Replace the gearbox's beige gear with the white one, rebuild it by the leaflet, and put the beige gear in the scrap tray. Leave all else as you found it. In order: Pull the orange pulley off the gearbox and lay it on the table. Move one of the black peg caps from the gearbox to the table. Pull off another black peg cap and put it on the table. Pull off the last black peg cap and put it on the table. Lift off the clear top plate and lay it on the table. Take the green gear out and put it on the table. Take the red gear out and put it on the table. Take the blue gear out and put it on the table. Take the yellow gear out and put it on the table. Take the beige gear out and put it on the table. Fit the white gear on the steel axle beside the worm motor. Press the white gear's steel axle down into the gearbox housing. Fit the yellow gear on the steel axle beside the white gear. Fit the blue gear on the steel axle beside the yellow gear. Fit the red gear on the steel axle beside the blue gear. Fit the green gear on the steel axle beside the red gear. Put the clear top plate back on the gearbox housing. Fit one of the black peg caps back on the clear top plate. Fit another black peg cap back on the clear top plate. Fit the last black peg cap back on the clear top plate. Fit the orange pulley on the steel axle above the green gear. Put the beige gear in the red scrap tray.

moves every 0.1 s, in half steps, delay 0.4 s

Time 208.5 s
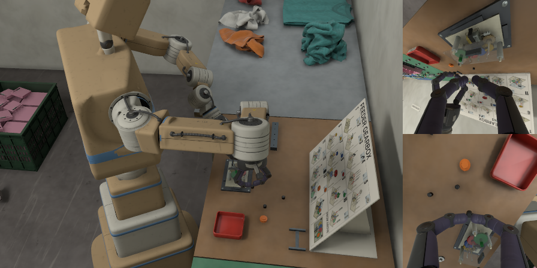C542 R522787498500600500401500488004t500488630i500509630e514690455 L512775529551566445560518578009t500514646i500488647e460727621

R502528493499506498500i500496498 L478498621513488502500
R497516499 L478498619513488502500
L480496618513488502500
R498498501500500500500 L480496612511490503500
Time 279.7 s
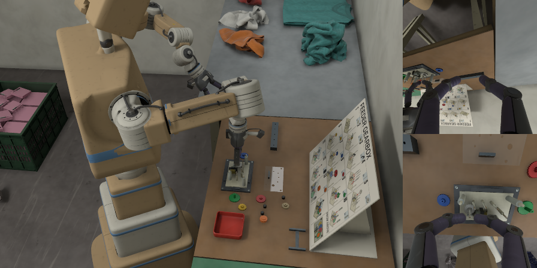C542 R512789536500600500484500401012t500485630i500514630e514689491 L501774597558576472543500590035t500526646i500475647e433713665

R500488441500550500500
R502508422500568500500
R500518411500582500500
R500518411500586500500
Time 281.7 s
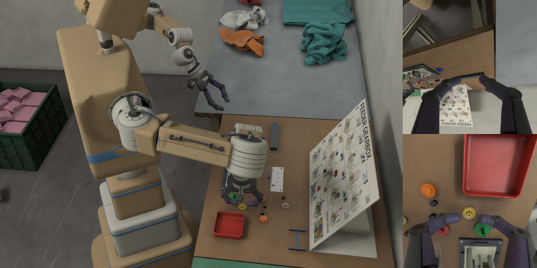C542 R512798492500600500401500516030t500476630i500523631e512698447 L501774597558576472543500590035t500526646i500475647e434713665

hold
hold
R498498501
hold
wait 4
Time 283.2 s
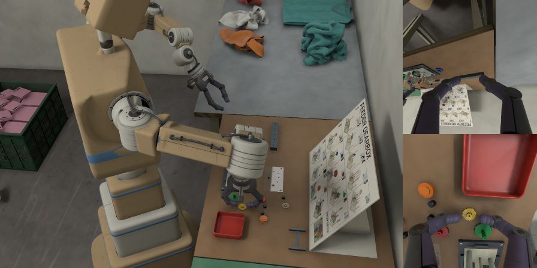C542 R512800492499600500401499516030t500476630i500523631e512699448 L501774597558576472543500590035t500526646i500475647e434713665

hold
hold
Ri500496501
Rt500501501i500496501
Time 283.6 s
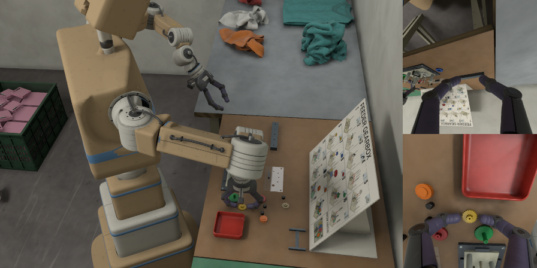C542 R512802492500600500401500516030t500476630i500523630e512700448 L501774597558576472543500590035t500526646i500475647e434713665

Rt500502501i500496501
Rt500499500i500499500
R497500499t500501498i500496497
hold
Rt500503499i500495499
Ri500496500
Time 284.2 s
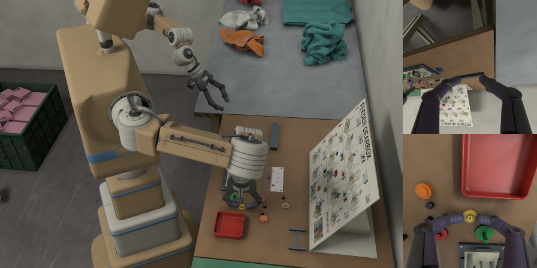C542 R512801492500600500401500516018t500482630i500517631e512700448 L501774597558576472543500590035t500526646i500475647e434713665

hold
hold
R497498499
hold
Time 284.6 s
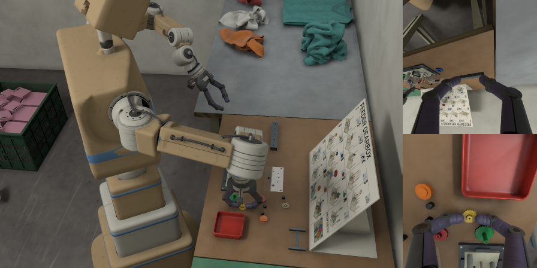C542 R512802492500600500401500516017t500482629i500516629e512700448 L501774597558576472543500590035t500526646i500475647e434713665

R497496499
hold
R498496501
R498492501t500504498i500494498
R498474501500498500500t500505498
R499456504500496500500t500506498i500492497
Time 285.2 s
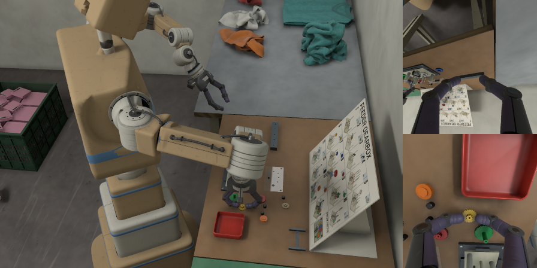C542 R512801492500600500401500516017t500482629i500516630e512700448 L501774597558576472543500590035t500526646i500475647e434713665

R500444519500492500500t500506497i500491495
R499442536500488500500t500507497i500490495e511462532
R502450563500484500500i500489494e517464558
R503462585500480500500
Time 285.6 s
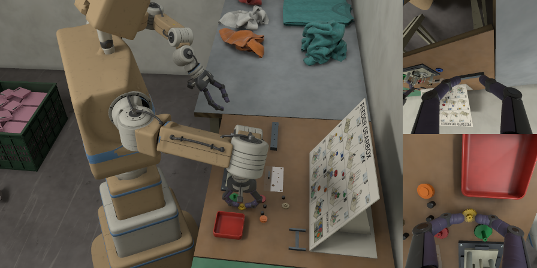C542 R512799492500600500401500516017t500483630i500516631e512699448 L501774597558576472543500590035t500526646i500475647e434713665

R504472608500476500500t500508495i500487493
R505472618500472500500
R504476614500474500500
R503482598500478500500
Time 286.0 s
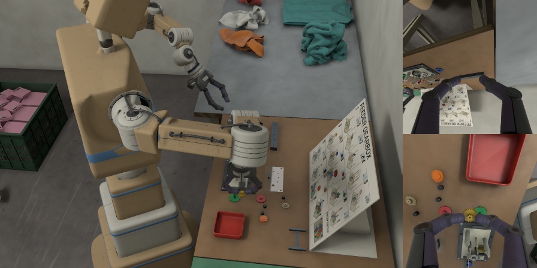C542 R513789499500600500400500508016t500483630i500516631e514691453 L501774597559576472543500590035t500526646i500475647e433713665

R501492575502484499500
R502504550502490499500
R500516527
R499522511
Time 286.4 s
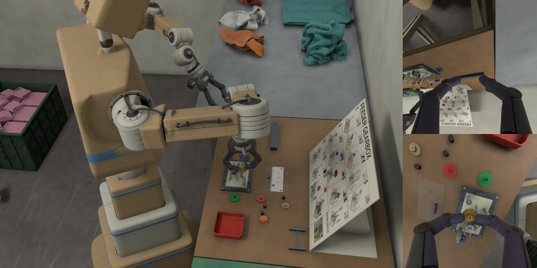C542 R514784521500600500400500490016t500483630i500516631e517689475 L501774597558576472543500590035t500526646i500475647e433713665

R498516501502498499500
hold
hold
R499496498499500498500
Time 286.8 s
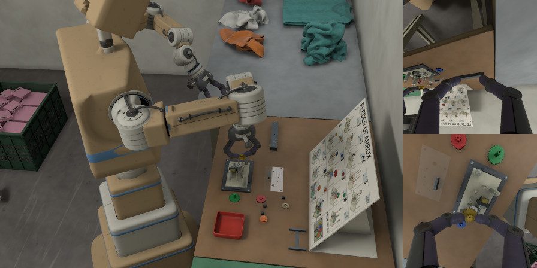C542 R515784534500600500402500482016t500483630i500516631e515690486 L501774597558576472543500590035t500526646i500475647e433713665

hold
hold
hold
hold
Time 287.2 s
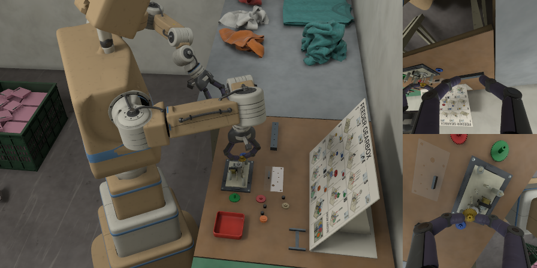C542 R515787534500600500402500481016t500483630i500516631e515691487 L501774597558576472543500590035t500526646i500475647e433713665

R497498497
hold
R499498496
R499498496
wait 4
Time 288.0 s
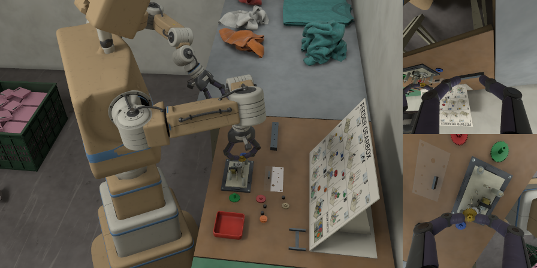C542 R515787534500600500402500481016t500483630i500516631e515691487 L501774597558576472543500590035t500526646i500475647e433713665

hold
R499498498503500501500
R502498499503500503500
R504498499504500505500
hold
R497502499
R497506499
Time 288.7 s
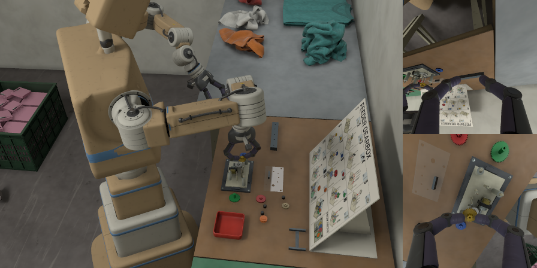C542 R515787534500600501402500481016t500483630i500516631e515691486 L501774597558576472543500590035t500526646i500475647e433713665

R497508499
R497508499
R497510499
R499510498
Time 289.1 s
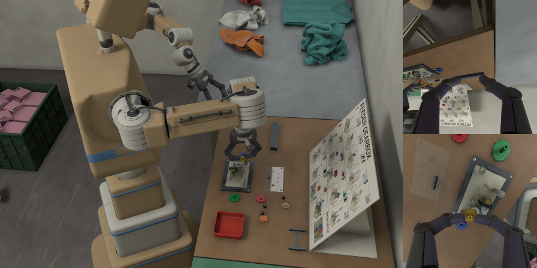C542 R515787534498600502402498481016t500483630i500516631e516692485 L501774597558576472543500590035t500526646i500475647e433713665

R499508498e497498505
R497508497e499502503
R497508499e498506501
R497510497e499510504
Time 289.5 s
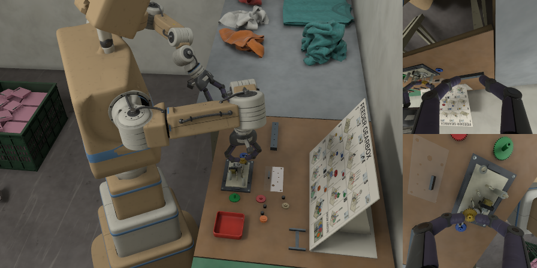C542 R515790534498600502402498481016t500483630i500516631e516694486 L501774597558576472543500590035t500526646i500475647e433713665

R499506498
R499508498
R499506498
hold
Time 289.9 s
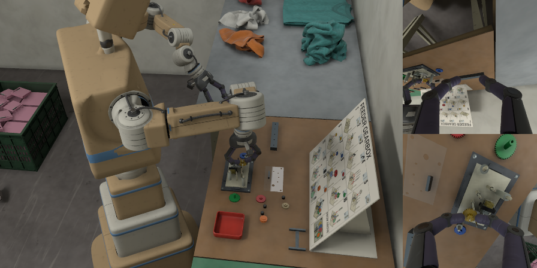C542 R515792534498600502402498481016t500483630i500516631e515695486 L501774597558576472543500590035t500526646i500475647e433713665

hold
hold
Rt500504498i500493497
Rt500501500i500499500
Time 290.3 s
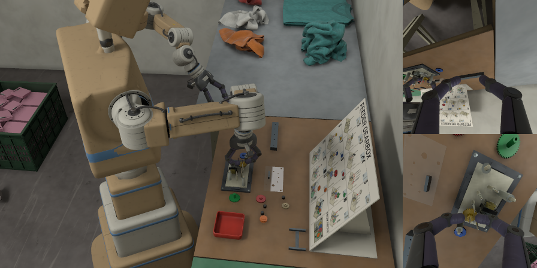C542 R515794534498600502402498481016t500483630i500516631e515695487 L501774597558576472543500590035t500526646i500475647e433713665

Rt500498500i500502500
Rt500496500i500504500
hold
Rt500498500
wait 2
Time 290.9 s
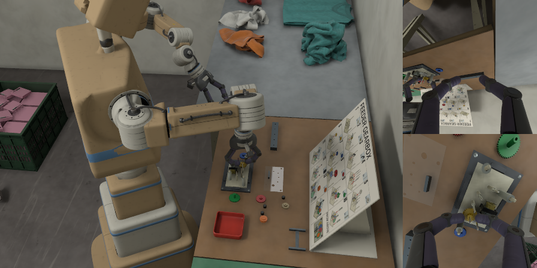C542 R515794534498600502402498481018t500482630i500517631e515695487 L501774597558576472543500590035t500526646i500475647e433713665

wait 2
R497478499
R497456499
R499444503501504497500
R499450509500506500500t500495500i500505500
R501470523498512501500
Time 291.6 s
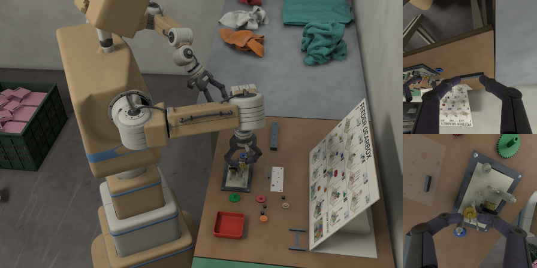C542 R515794534498600502402498481024t500479630i500520631e515695487 L501774597558576472543500590035t500526646i500475647e433713665

R502496539498518501500
R503522556497528499500
R505538566497534499500i500501499
R503548556499532496500
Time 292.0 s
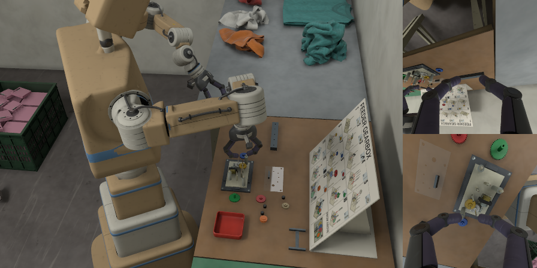C542 R516784535498600502401499484029t500477630i500522631e515690486 L501774597558576472543500590035t500526646i500475647e433713665

R502550539499528496500
R500542519499518498500
R500530506500510500500
R498514501502504499500
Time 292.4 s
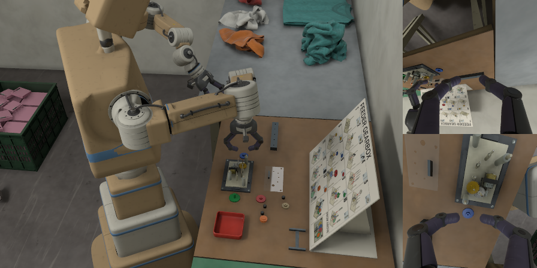C542 R517789547499600500400499504034t500474630i500525631e512694498 L501774597558576472543500590035t500526646i500475647e433713665

R499504498
hold
hold
hold
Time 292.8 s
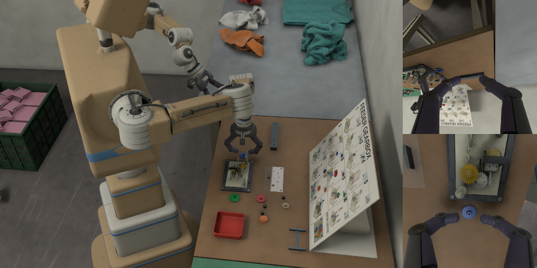C542 R517798551499600499401499516034t500474630i500525630e509701505 L501774597558576472543500590035t500526646i500475647e433713665

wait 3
R497506499
R497516499
R497518499
R499512496
hold
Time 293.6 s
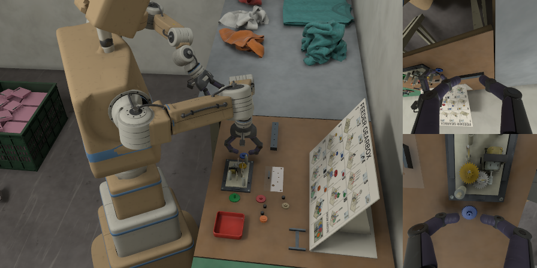C542 R517798551500600500401500516034t500474630i500525630e509702505 L501774598558576472543500590035t500526646i500475647e433713665

R499500496
hold
Rt500505500i500495500
hold
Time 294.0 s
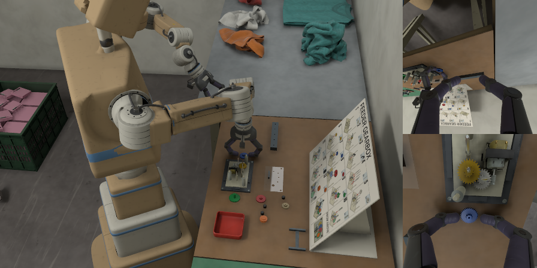C542 R517801552500600500401500516034t500474630i500525630e508704506 L501774598558576472543500590035t500526646i500475647e433713665

hold
Rt500502500i500496500
Rt500502500i500496500
Rt500502500i500496500
Rt500498500i500500501
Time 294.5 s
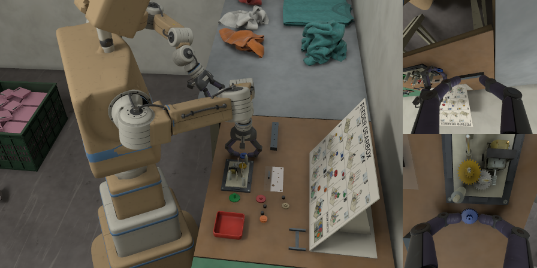C542 R517802552500600500401500516026t500479630i500522630e508704506 L501774597558576472543500590035t500526646i500475647e433713665

Rt500501499i500496498
Rt500502499
Rt500504499i500495498
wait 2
Ri500496499
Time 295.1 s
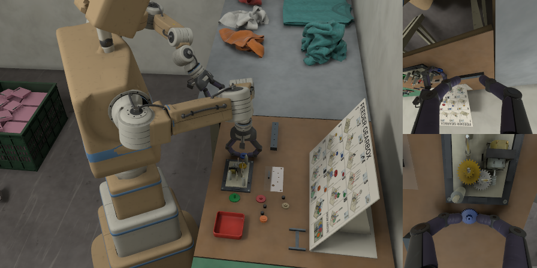C542 R517802552500600500401500516022t500479629i500518630e508704506 L501774597558576472543500590035t500526646i500475647e433713665

R497496499
hold
R497496499
R499496496t500504498i500494498
R499492496
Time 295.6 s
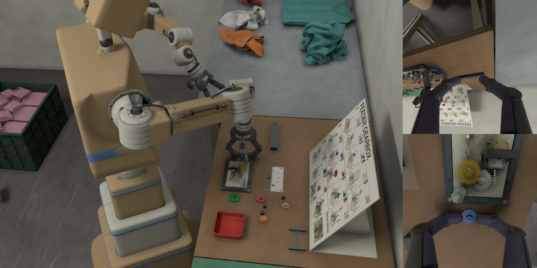C542 R517801552500600500401500516021t500480629i500517630e508704506 L501774597558576472543500590035t500526646i500475647e433713665

R499474496t500505498i500492497
R498454494
R497436484t500506498i500490496
R494430470t500507497i500489495
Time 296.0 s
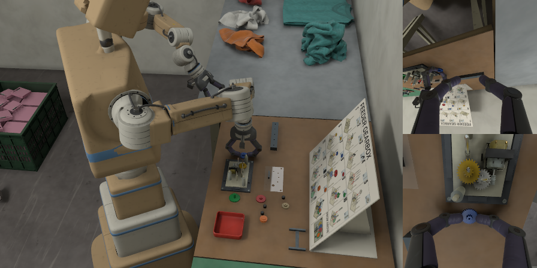C542 R517801552500600500401500516020t500480630i500517630e508704506 L501774598558576472543500590035t500526646i500475647e433713665

R495434451e524454450
R492450435t500509496i500487494e521452441
R490468425e519456437
R492480423
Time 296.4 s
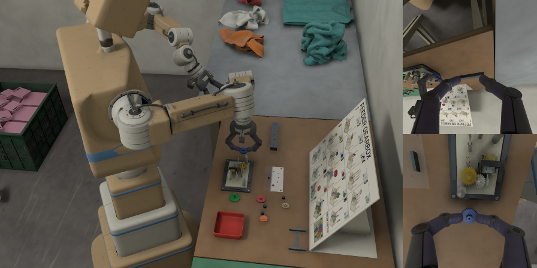C542 R517792550500600500401500516020t500480630i500517631e510699503 L501774598558576472543500590035t500526646i500475647e433713665

R491498434
R493510452
R495518472
R496520489
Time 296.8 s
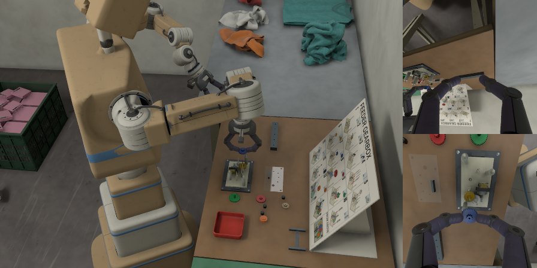C542 R516783537500600501401500516020t500481630i500517631e514689491 L501774597558576472543500590035t500526646i500475647e433713665

R497514497
hold
hold
hold
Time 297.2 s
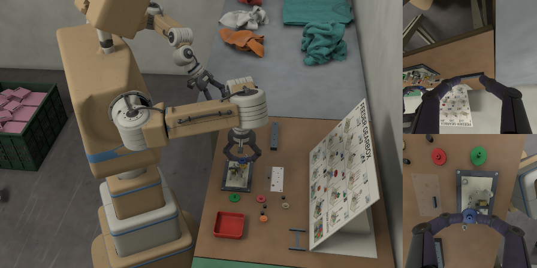C542 R515785529500600501401500516020t500481631i500517631e516689482 L501774597558576472543500590035t500526646i500475647e433713665

hold
R499498498
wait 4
R501498497
hold
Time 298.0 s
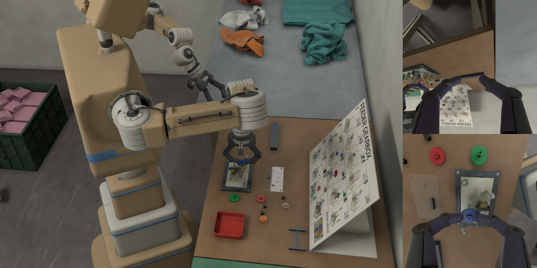C542 R515787529500600500401500516020t500481631i500517631e516691482 L501774597558576472543500590035t500526646i500475647e433713665

R501500497
R499502498
R497506499
R497510499
R497510499
R497510499
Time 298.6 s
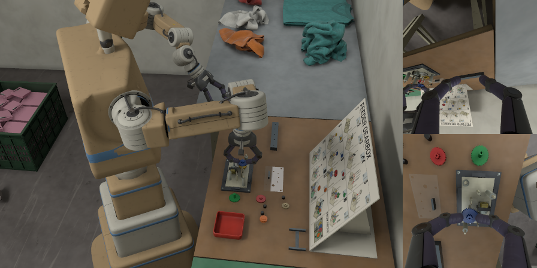C542 R515787529500600500401500516020t500481631i500517631e516691482 L501774597558576472543500590035t500526646i500475647e433713665

R497508499
R499508498
R499510498
R499510498
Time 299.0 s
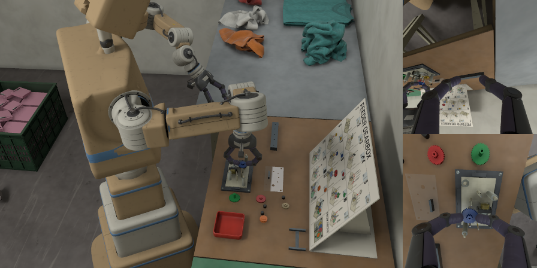C542 R515789529500600500401500516020t500481631i500517631e516692482 L501774597558576472543500590035t500526646i500475647e433713665

R497510499
R497506499
hold
hold
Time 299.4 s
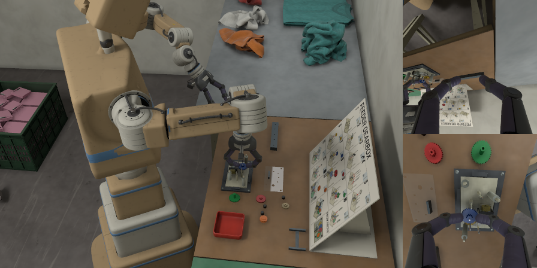C542 R515791529500600500401500516020t500481631i500517631e516694482 L501774597558576472543500590035t500526646i500475647e433713665

hold
Rt500504498i500493497
Rt500500499i500499500
Rt500498500i500502500
Rt500496500i500504500
Rt500497500
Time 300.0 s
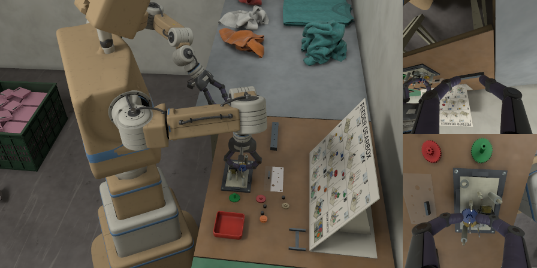C542 R515793529500600500401500516020t500481631i500517631e516695483 L501774597558576472543500590035t500526646i500475647e433713665

Rt500499500
hold
Rt500501500i500500499
hold
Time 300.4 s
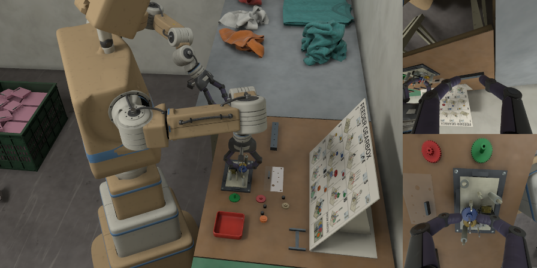C542 R515793529500600500401500516025t500478630i500520631e516695483 L501774597558576472543500590035t500526646i500475647e433713665

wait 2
R499478498
R499456496
R502444493
R504448486t500495500i500506500
R511468469
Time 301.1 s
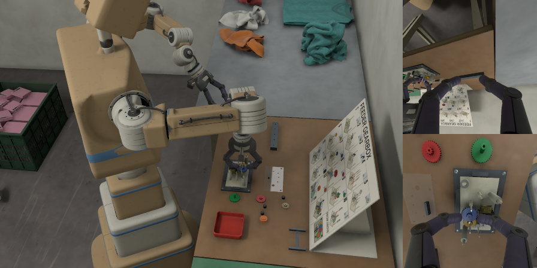C542 R515793529500600500401500516026t500478630i500521631e516695483 L501774597558576472543500590035t500526646i500475647e433713665

R521488449
R534510424e501496439
R543522406e500504422
R541528407
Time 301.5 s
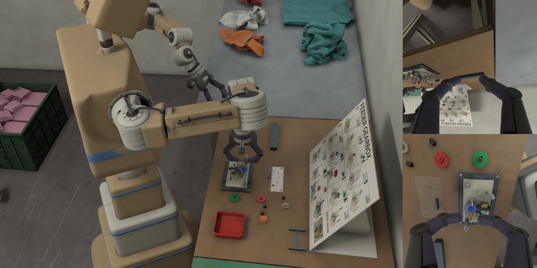C542 R516783527500600500401500516031t500476630i500524631e516689480 L501774597558576472543500590035t500526646i500475647e433713665

R533532420499500498500
R526538443
R515544462
R508540480
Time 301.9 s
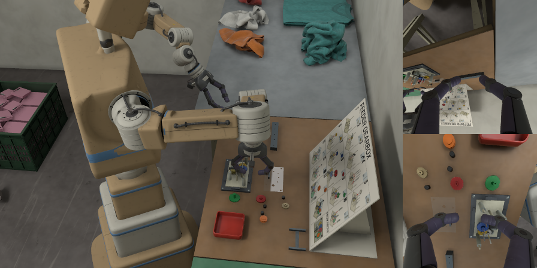C542 R523786511499600500401499516036t500473630i500527631e516688467 L501774597558576472543500590035t500526646i500475647e433713665

R501530491
R497514499
hold
hold
